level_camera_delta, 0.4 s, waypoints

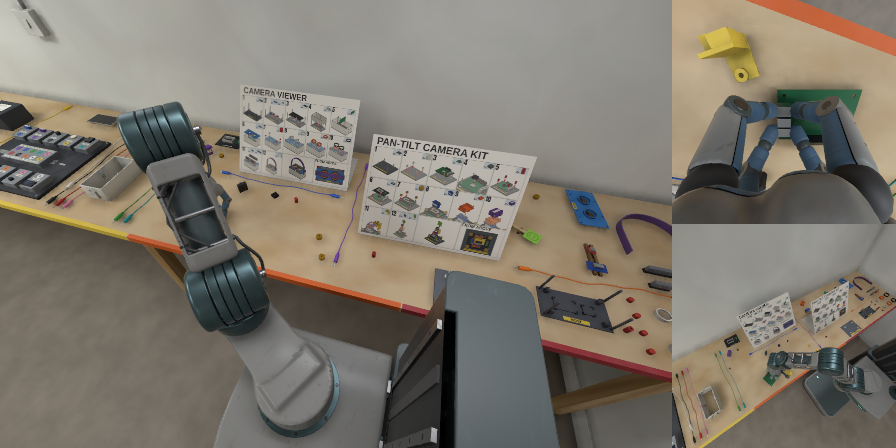R -383 692 601, 1 100 -1, -71 1 70, 28, tips 0 -24 157, 24 0 158, 0 24 158, -23 0 158. Base. Head -74 50. Camera 720, 0 77 64, 100 0 0

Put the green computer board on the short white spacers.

R501493499500500500484t500507496i489500494m500488494r512500493 B500500500
